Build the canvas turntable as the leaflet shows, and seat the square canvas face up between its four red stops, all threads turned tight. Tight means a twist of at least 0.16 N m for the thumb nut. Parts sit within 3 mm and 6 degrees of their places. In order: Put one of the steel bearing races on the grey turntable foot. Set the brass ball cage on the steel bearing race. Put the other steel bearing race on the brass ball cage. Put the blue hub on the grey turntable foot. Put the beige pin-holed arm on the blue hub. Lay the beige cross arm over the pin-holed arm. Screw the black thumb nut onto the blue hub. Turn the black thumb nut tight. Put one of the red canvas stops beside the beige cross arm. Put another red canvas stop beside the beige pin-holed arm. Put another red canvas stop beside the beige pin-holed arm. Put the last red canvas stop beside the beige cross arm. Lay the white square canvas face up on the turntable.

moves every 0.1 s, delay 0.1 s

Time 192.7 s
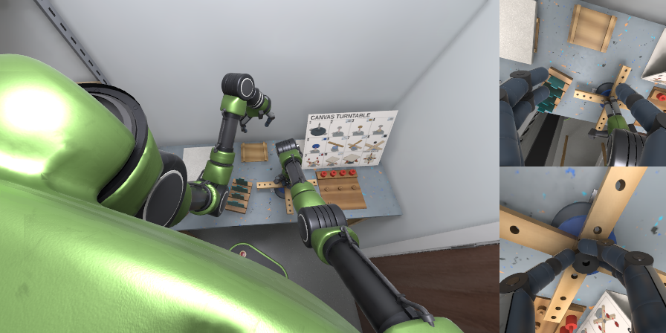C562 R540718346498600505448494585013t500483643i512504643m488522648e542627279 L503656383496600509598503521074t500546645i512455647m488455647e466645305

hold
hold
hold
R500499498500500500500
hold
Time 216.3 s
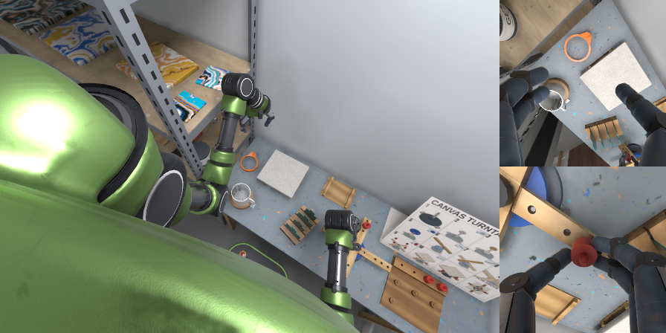C562 R585714291500600500401500489019t500481645i512518647m488517646e546649205 L503656383495600509598503521074t500546645i512455647m488455647e465645305

R500507499
R500506499
R500504499
R500503499
hold
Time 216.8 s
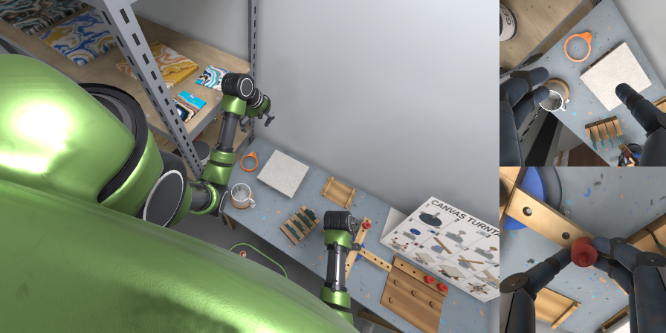C562 R585717291500600500401500489019t500481645i512518647m488517646e546649206 L503656383495600509598503521074t500546645i512455647m488455647e465645305

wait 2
Rt500507498i500493498m500494498
Rt500502499i500498499m500498499
Rt500499500i500501500m500501500
R500499499t500498500i500502500m500502500
R500494499t500497500i500503500m500503500
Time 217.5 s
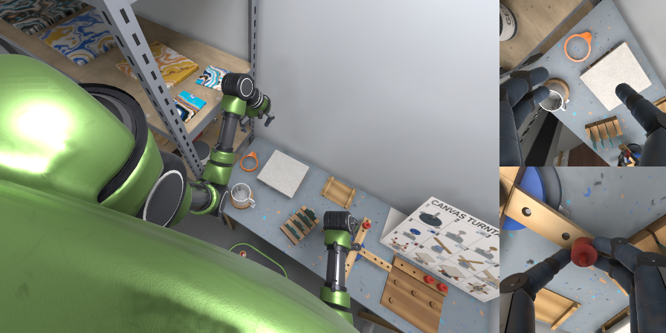C562 R586717291500600500401500489022t500480645i512520647m488518647e546649206 L503656383495600509598503521074t500546645i512455647m488455647e465645305

R501487498t500496500i500504500m500504500
R505476496t500493500i500507500m500509500
R513467493500501500500m500507500
R525463487500502500500i500504500
R538464481i500501500
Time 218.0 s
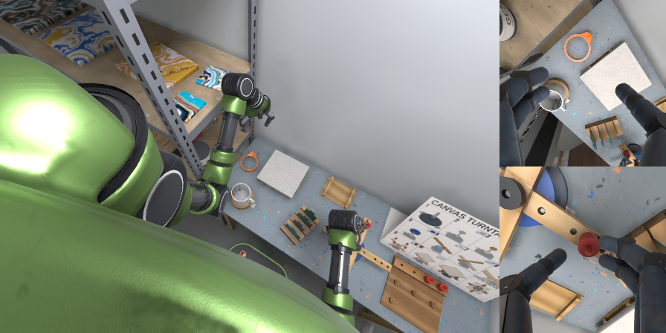C562 R588709290500600500401500489037t500473645i512526647m488526647e545649205 L503656383495600509598503521074t500546645i512455647m488455647e465645305

R548472475500503499500
R555482472500503499500
R558493470500503499500
R560500470499503499500
R561506469499503499500
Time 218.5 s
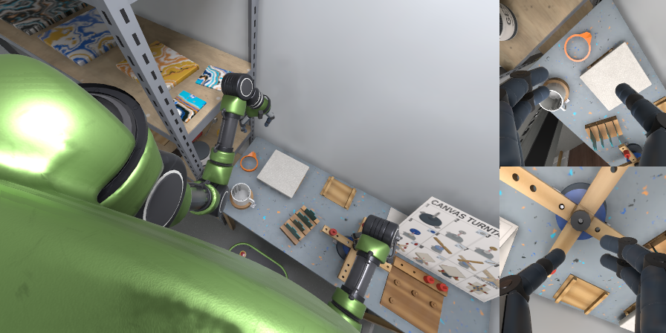C562 R609700279500600501400500493038t500472645i512527647m488527647e542649207 L503656383496600509598503521074t500546645i512455647m488455647e465645305

R562509470500504499500
R561512469
R561514470500503499500
R560516470499503499500
R560517470499504499500
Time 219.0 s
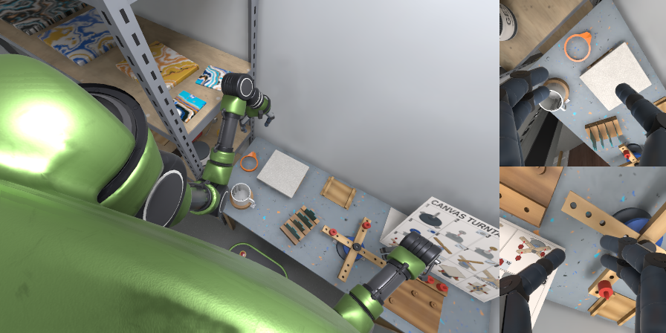C562 R635705266500600500400500498038t500472645i512527647m488527647e545650215 L503656383496600509598503521074t500546645i512455647m488455647e465645305

R559519470
R559520471500503499500
R559521471500503499500
R558522472500503499500
R556522473500503499500
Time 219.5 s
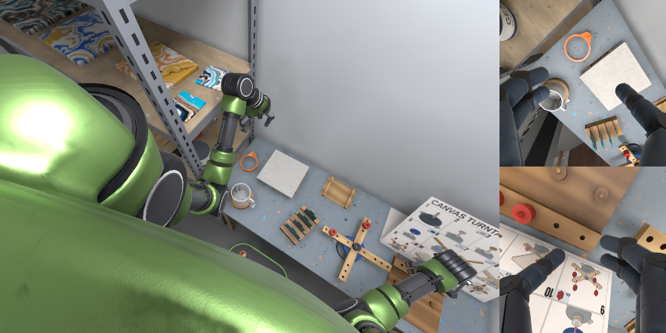C562 R660713254500600500400500503038t500472645i512527647m488527647e560649223 L503656383496600509598503521074t500546645i512455647m488455647e465645305

R551521474500503499500
R541516479
R529511485500502499500
R515505492
R506502497
